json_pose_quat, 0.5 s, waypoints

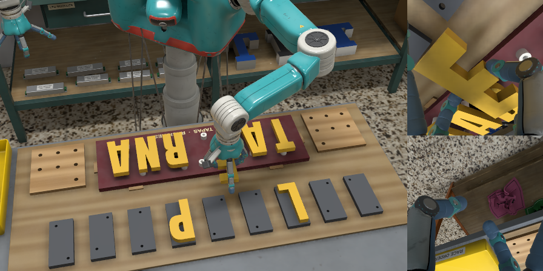R 412 -307 182, 2 2 -100, 53 85 3, 30, tips 0 -21 123, 96 0 108, 0 22 123, -96 0 108. L 465 400 87, -12 -7 -99, 59 -80 -1, 39, tips 0 25 122, 85 0 117, 0 -28 122, -84 0 117. Base. Camera 1268 744 1115, -61 -31 -73, -46 89 0
{"right": {"position": [0.412, -0.307, 0.182], "rotation": [0.004, 0.276, 0.961, 0.014], "gripper": 0.030, "thumb": [0.000, -0.021, 0.123], "index": [0.096, 0.000, 0.108], "middle": [0.000, 0.022, 0.123], "ring": [-0.096, 0.000, 0.108]}, "left": {"position": [0.465, 0.400, 0.087], "rotation": [0.016, 0.947, 0.313, -0.069], "gripper": 0.039, "thumb": [0.000, 0.025, 0.122], "index": [0.085, 0.000, 0.117], "middle": [0.000, -0.028, 0.122], "ring": [-0.084, 0.000, 0.117]}, "base": [0.000, 0.000, 0.000]}

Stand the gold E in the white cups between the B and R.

{"right": {"position": [0.412, -0.306, 0.182], "rotation": [0.008, 0.275, 0.961, 0.014], "ring": [-0.095, 0.000, 0.110]}, "left": {"position": [0.414, 0.310, 0.091], "rotation": [0.004, 0.946, 0.322, -0.028], "gripper": 0.025, "thumb": [0.000, -0.009, 0.099], "index": [0.076, 0.000, 0.122], "middle": [0.000, 0.018, 0.084], "ring": [-0.077, 0.000, 0.121]}, "base": [0.000, 0.000, -0.001]}
